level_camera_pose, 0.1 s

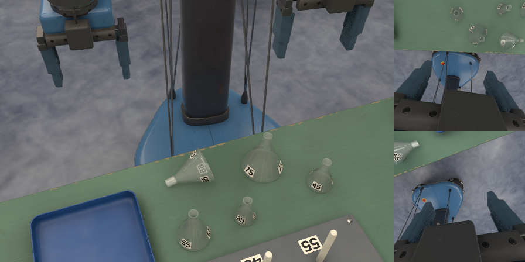R -164 443 506, 0 100 0, -98 0 -19, 94. L 172 382 501, 0 100 0, -98 0 -18, 94. Camera 1439, 0 76 65, 100 0 0
R459611376500600500402500481094 L543595375500600500402500482094

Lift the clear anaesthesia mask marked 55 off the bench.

R459611376500600500402500481054 L543596375
